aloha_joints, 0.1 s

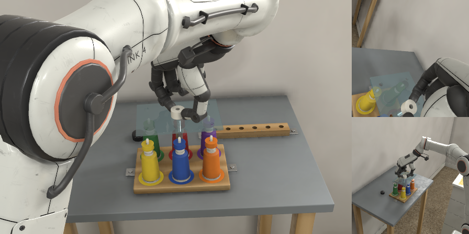R joints 29 21 82 15 83 -110, 642 -166 146, 0 1 -100, 70 71 1, 10, tips 24 43 154, 25 86 156, 9 64 89, -15 61 80, -31 59 72. Torso joints 342. Camera -87 -207 627, 83 6 -55, 4 -100 -5
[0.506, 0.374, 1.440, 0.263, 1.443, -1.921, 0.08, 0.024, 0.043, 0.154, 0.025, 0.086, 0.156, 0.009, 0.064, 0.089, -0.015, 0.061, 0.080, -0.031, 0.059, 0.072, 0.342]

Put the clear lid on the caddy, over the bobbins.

[0.510, 0.370, 1.449, 0.282, 1.428, -1.912, 0.00, 0.026, 0.055, 0.149, 0.027, 0.074, 0.150, 0.009, 0.064, 0.089, -0.015, 0.061, 0.079, -0.031, 0.059, 0.072, 0.342]
